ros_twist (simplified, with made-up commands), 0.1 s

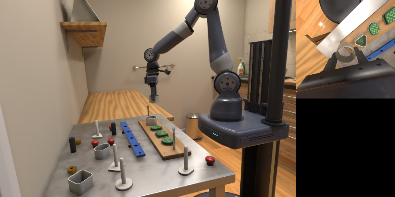R 358 -205 149, -1 0 -100, 41 91 -1, 56. Base. Camera 644 725 342, -26 -95 -20, -96 27 -6

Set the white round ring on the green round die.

twist: {linear: {x: 0.037, y: 0.253, z: -0.053}, angular: {x: 0.01, y: -0.01, z: 0.53}}
gripper: {position: 0.046}
cmd_vel: {linear: {x: 0.000, y: 0.000}, angular: {z: 0.00}}
